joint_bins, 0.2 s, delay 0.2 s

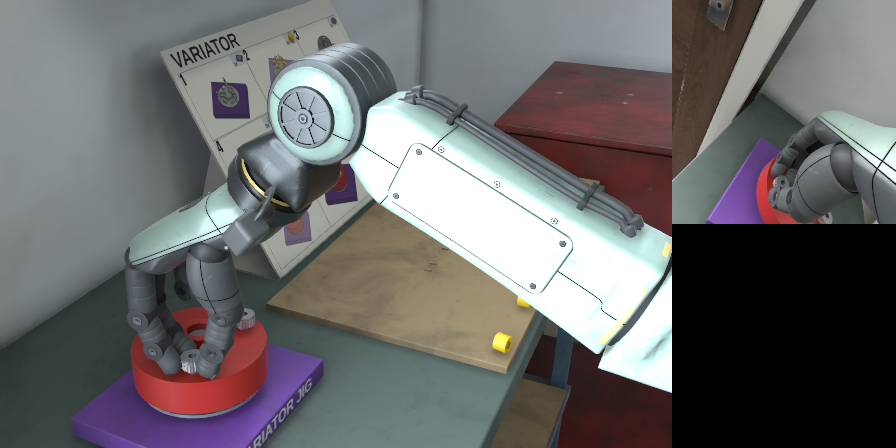R joints 0 6 108 1 -77 -2, 609 27 893, 0 0 -100, 100 4 0, 11, tips 20 42 148, 30 71 150, 8 73 149, -14 48 78. Torso joints 706. Camera 238 451 1278, 44 -79 -43, -88 -48 0

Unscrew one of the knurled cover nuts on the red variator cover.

141 138 115 164 113 67 0 128 128 128 128 128 128 128 128 128 128 128 127 128
